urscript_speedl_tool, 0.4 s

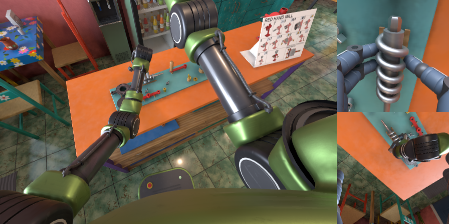R -53 214 675, -8 99 -12, -9 -13 -99, 126, tips 0 -75 146, 12 74 147, -12 74 147. L -150 627 611, 0 100 0, -45 0 89, 30, tips 0 22 143, 12 -25 146, -12 -26 146. Base. Camera 673, 0 87 50, 100 0 0

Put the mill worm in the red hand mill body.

speedl(in_tool([0.000, 0.000, 0.000, 0.00, 0.00, 0.00]), a=5) # right
rq_move(0) # right
set_thumb([0.000, 0.000, 0.000]) # right
set_index([0.000, 0.000, 0.000]) # right
set_middle([0.000, 0.000, 0.000]) # right
speedl(in_tool([-0.001, 0.000, -0.037, 0.00, 0.00, 0.00]), a=5) # left
rq_move(224) # left
set_thumb([0.000, 0.000, 0.000]) # left
set_index([0.000, 0.000, 0.000]) # left
set_middle([0.000, 0.000, 0.000]) # left
set_base([0.000, 0.000, 0.000])
